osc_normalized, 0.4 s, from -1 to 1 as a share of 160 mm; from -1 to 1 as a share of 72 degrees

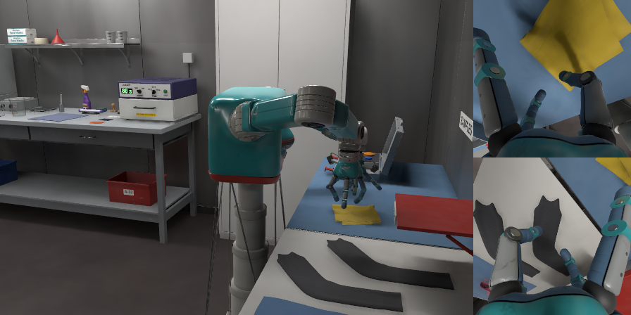R 341 -266 158, 0 0 -100, 99 -15 0, 44, tips 0 -29 123, 96 0 108, 0 28 123, -96 0 109. L 391 60 79, 1 0 -100, 5 -100 0, 34, tips 0 23 123, 96 0 108, 0 -24 123, -97 0 108. Base. Camera 232 -1601 628, -17 95 -25, 98 17 -1

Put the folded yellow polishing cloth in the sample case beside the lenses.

[0.000, 0.000, 0.000, 0.000, 0.000, 0.000, 0.30, 0.000, 0.000, 0.000, 0.000, 0.000, 0.000, 0.000, 0.000, 0.000, 0.000, 0.000, 0.000, 0.018, -0.009, -0.112, 0.001, 0.001, -0.017, 0.47, 0.000, 0.000, 0.000, 0.000, 0.000, 0.000, 0.000, 0.000, 0.000, 0.000, 0.000, 0.000, 0.000, 0.000, 0.000]
